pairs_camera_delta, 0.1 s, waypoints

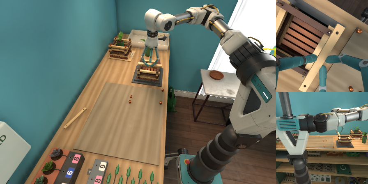R 77 -182 971, -1 66 76, -17 74 -65, 16, tips 0 -17 199, 11 8 198, -10 8 199. Base. Camera 721, 3 -70 -71

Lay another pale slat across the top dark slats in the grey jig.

position x=-5 y=-3 z=+14 rotation rx=-0.5 ry=-0.2 rz=+0.3 grip=-14 thumb thumb_x=+0 thumb_y=+6 thumb_z=-2 index index_x=-1 index_y=-4 index_z=-1 middle middle_x=+2 middle_y=-5 middle_z=-1 | base forward=+0 left=+0 turn_left=+0.0
